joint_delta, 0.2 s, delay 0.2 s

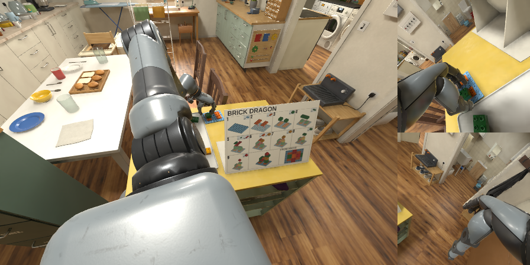R joints 86 42 -40 80 -122 99 -135, 618 -34 1319, 0 0 -100, 100 0 0, 96, tips 17 -13 122, 29 106 123, 6 107 125, -18 107 121. L joints 22 110 -94 83 37 34 56, 333 683 933, 0 1 -100, -99 12 0, 43, tips 17 -17 123, 26 -76 125, 6 -76 125, -13 -40 62. Torso joints 758. Base. Head 71 49. Camera 76 74 1510, 21 62 -75, 95 -33 0

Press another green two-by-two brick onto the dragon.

R501498499498499500500500t500500500i500500500m500500500r500500500 L444556449557555605364499t500499500i500500500m500499500r500499503 B500500500
